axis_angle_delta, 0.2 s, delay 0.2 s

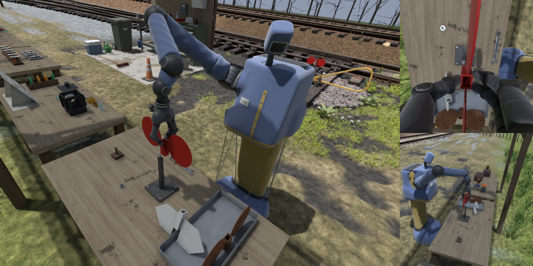R 711 -134 350, 0 0 -100, -100 0 0, 20, tips 0 -21 176, 15 21 178, -15 21 178. Base. Camera 1203 503 945, -63 -54 -56, -68 73 6

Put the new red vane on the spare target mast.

position: 1.1 -2.3 -0.3; rotation: -0.17 0.99 0.00 0.5; gripper: 0.5; thumb: 0.0 2.5 -1.1; index: 0.0 -1.9 -0.7; middle: 0.0 -2.0 -0.8
base: 0.0 0.0 0.0
